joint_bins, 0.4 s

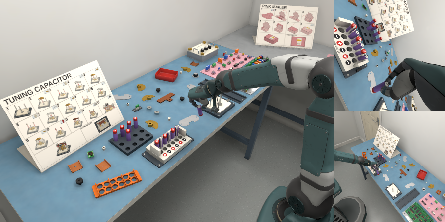R joints 28 6 119 11 -38, 515 -255 155, 1 -43 -90, 100 2 0, 6, tips 16 31 124, 16 61 126, 6 44 70. Torso joints 564. Base. Camera 183 582 797, 40 -69 -60, -85 -52 3

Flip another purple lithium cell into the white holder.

117 120 129 150 188 0 128 128 128 128 128 128 128 128 128 128 128 128 128
